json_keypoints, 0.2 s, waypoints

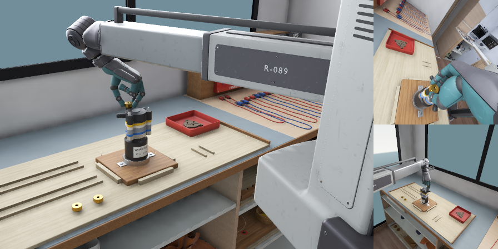R 659 338 200, 1 -1 -100, -18 -98 0, 16, tips 14 32 121, 24 62 122, 7 65 123, -8 29 64, -17 31 56. Base. Camera -399 533 572, 87 -31 -38, -32 -95 3
{"arm": {"points": [658.1, 338.4, 319.7, 662.6, 355.7, 199.7, 656.2, 319.9, 199.8], "thumb": [13.8, 31.9, 121.3], "index": [23.9, 61.9, 122.4], "middle": [6.6, 64.7, 123.3], "ring": [-7.9, 28.9, 64.1], "little": [-17.0, 31.2, 56.5]}, "base": [0.0, 0.0, 0.000]}

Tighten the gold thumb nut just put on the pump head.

{"arm": {"points": [658.3, 339.1, 321.0, 660.8, 348.7, 200.9, 657.7, 327.0, 201.1], "thumb": [14.3, 34.0, 120.8], "index": [23.9, 61.5, 122.4], "middle": [6.6, 63.3, 122.9], "ring": [-8.2, 28.4, 63.6], "little": [-17.1, 31.2, 56.9]}, "base": [0.1, -0.3, -0.001]}
